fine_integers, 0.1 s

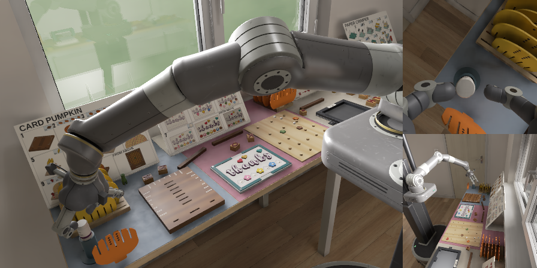R 419 722 129, 31 24 -92, 59 -81 -1, 38, tips 0 -32 158, 30 124 157, 0 29 160, -30 122 159. Base. Camera -277 681 701, 78 -37 -51, -48 -87 -10
41919,72153,12938,-28077,-9169,-5721,3819,0,-3200,15778,3034,12420,15745,0,2950,15995,-3034,12232,15922,0,0,0

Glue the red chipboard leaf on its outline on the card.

42241,68826,15598,-27524,-10626,-5381,2847,0,-2699,15776,3034,12399,15788,0,2450,15995,-3034,12473,15692,22,3,-2
